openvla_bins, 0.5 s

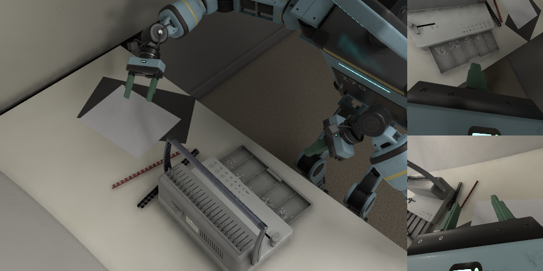R -205 -125 1526, -23 95 -20, -93 -15 34, 68. L 297 45 1358, -65 40 65, -6 -87 48, 0. Camera 1988, 0 -64 -77

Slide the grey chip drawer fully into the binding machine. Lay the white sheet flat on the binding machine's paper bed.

112 123 164 199 154 126 141 111 133 175 124 119 57 1
